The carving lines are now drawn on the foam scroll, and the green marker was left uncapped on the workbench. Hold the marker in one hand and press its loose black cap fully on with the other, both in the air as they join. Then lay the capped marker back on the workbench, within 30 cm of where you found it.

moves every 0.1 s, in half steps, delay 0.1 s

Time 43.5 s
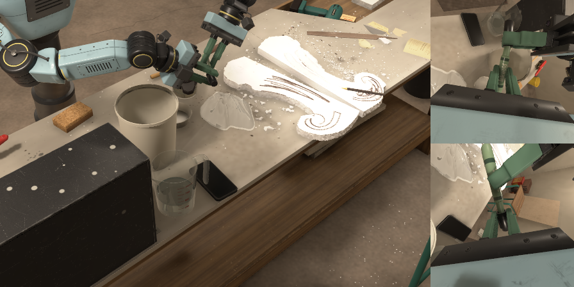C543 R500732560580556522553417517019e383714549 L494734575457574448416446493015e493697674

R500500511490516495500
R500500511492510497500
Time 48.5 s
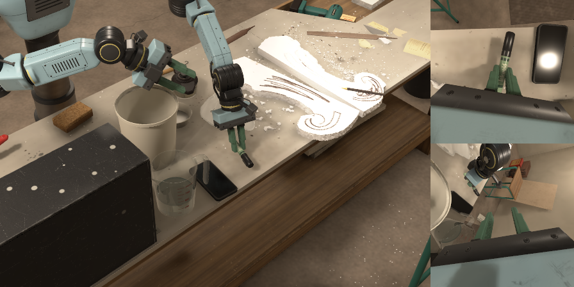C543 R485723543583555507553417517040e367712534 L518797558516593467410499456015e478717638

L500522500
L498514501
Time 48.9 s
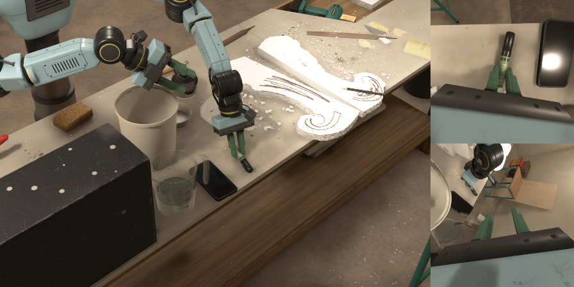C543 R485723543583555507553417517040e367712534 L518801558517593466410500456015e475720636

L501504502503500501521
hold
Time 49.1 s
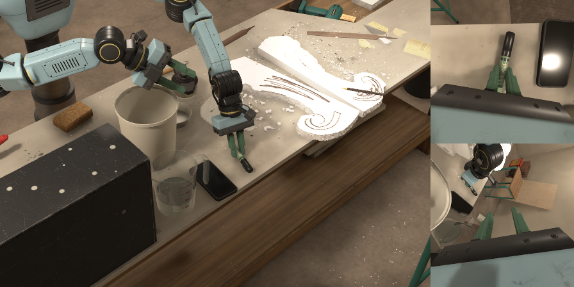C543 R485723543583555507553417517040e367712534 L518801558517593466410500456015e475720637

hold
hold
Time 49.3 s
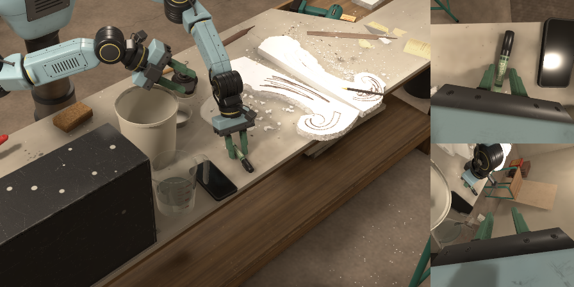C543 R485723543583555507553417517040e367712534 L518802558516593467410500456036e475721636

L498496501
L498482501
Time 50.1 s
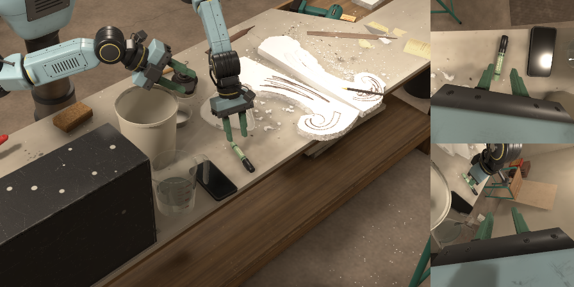C543 R485723543583555507553417517040e367712534 L516785561517593467410500455036e483709644

L497458508e509470518
L497478503e504484509
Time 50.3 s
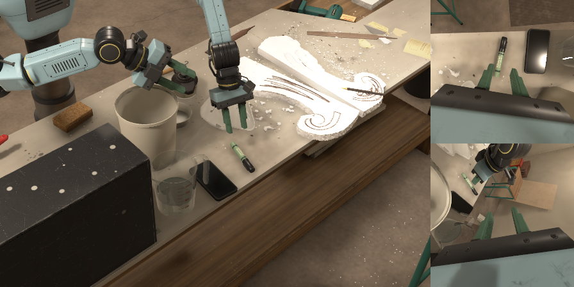C543 R485723543583555507553417517040e367712534 L516779562516593467410500455036e485704647

L500492500
hold
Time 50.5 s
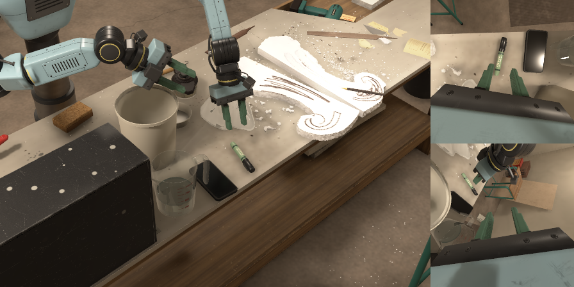C543 R485723543583555507553417517040e367712534 L516777562516593467410500455036e486702648

hold
hold
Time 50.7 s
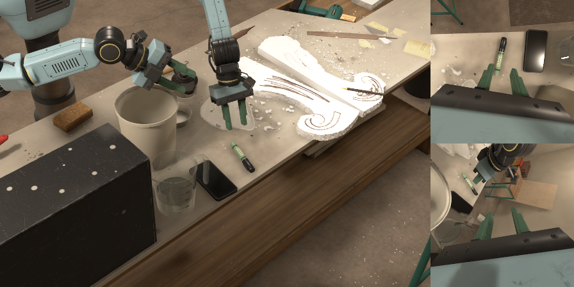C543 R485723543583555507553417517040e367712535 L516777562516593467410500455036e486702648

hold
hold
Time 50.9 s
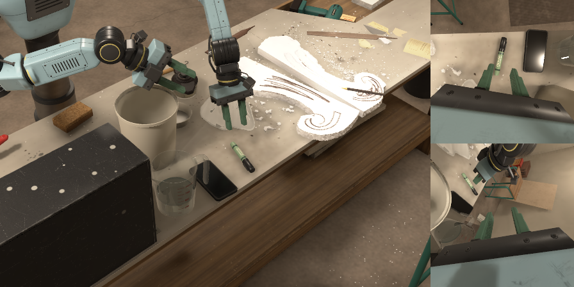C543 R485723543583555507553417517040e367712535 L516777562516593467410500456036e486702648

hold
hold
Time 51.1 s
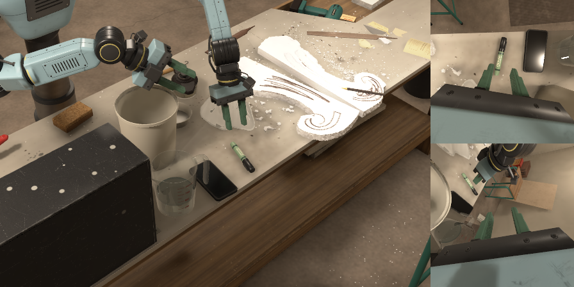C543 R485723543583555507553417517040e367712535 L516777562516593467410500456036e486702648

hold
hold
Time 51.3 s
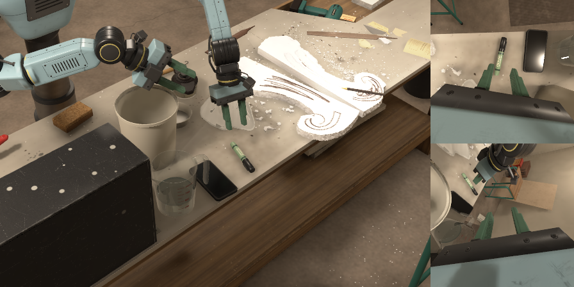C543 R485723543583555507553417517040e367712535 L516777562516593467410500456036e486702648

done
